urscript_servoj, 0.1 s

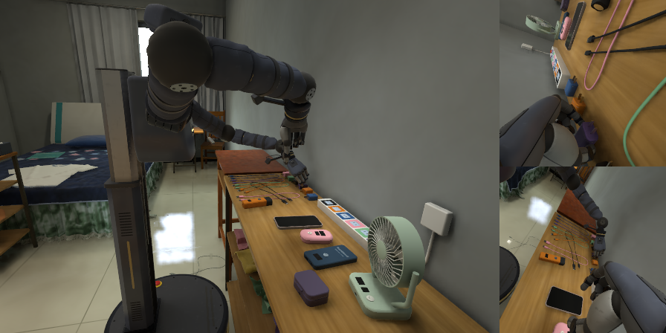R joints -18 107 22 120 132 -56 -47, 400 -269 268, 0 0 -100, 29 96 0, 30, tips 15 15 124, 15 76 125, 6 44 74, -9 41 66, -21 39 60. L joints 54 34 -66 72 90 -44 -84, 648 129 18, 50 -4 -87, 7 100 0, 17, tips 15 -23 124, 16 -67 125, 6 -44 72, -10 -40 64, -21 -39 58. Torso joints 677. Base. Camera 139 -950 442, 21 94 -28, 98 -21 3
servoj([-0.3227, 1.8757, 0.3773, 2.1007, 2.3022, -0.9709, -0.8232]) # right
rq_move(174) # right
set_thumb([0.015, 0.015, 0.124]) # right
set_index([0.015, 0.076, 0.125]) # right
set_middle([0.006, 0.044, 0.074]) # right
set_ring([-0.009, 0.041, 0.066]) # right
set_little([-0.021, 0.039, 0.060]) # right
servoj([0.9478, 0.5916, -1.1451, 1.2594, 1.5662, -0.7730, -1.4675]) # left
rq_move(210) # left
set_thumb([0.015, -0.023, 0.124]) # left
set_index([0.016, -0.067, 0.125]) # left
set_middle([0.006, -0.044, 0.072]) # left
set_ring([-0.010, -0.040, 0.064]) # left
set_little([-0.021, -0.039, 0.058]) # left
set_torso([0.677])
set_base([0.000, 0.000, 0.0000])

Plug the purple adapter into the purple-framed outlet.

rq_move(187) # right
set_thumb([0.015, 0.020, 0.124]) # right
set_index([0.015, 0.071, 0.125]) # right
set_middle([0.006, 0.044, 0.073]) # right
set_ring([-0.010, 0.041, 0.065]) # right
set_little([-0.021, 0.039, 0.059]) # right
rq_move(251) # left
set_thumb([0.017, -0.046, 0.117]) # left
set_index([0.019, -0.046, 0.118]) # left
set_middle([0.006, -0.044, 0.069]) # left
set_ring([-0.010, -0.040, 0.061]) # left
set_little([-0.021, -0.040, 0.057]) # left
set_base([0.000, 0.000, 0.0002])
